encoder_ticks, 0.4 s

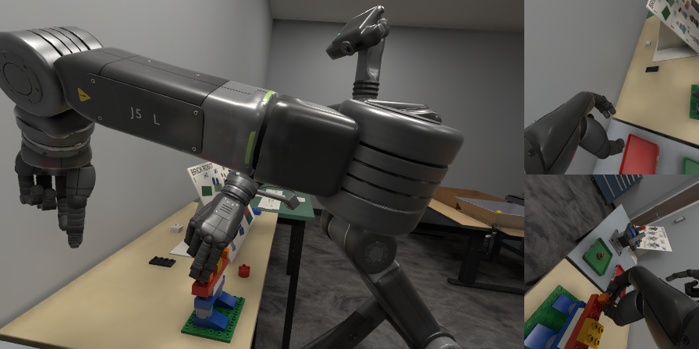R joints 78 -10 -93 89 41 -65 27, 384 240 131, 34 -11 -93, 30 96 -1, 10, tips 15 32 124, 23 57 125, 6 58 125, -10 42 56, -22 41 51. L joints 81 53 -68 73 104 -74 -44, 560 311 232, 0 0 -100, -51 86 0, 49, tips 15 -15 124, 23 -79 125, 6 -78 125, -10 -40 66, -21 -39 60. Torso joints 306. Base. Camera 362 688 390, -15 -98 -16, -99 13 10
2936,1934,992,3061,2519,1303,2361,10,15,32,124,23,57,125,6,58,125,-10,42,56,-22,41,51,2970,2653,1280,2873,3237,1211,1551,49,15,-15,124,23,-79,125,6,-78,125,-10,-40,66,-21,-39,60,306,0,0,2048

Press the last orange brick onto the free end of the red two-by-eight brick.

2928,1935,986,3055,2512,1310,2360,0,17,54,116,21,47,120,5,48,120,-10,43,56,-22,42,51,2971,2653,1280,2873,3237,1211,1551,49,15,-15,124,23,-79,125,6,-78,125,-10,-40,65,-21,-39,59,306,0,0,2048
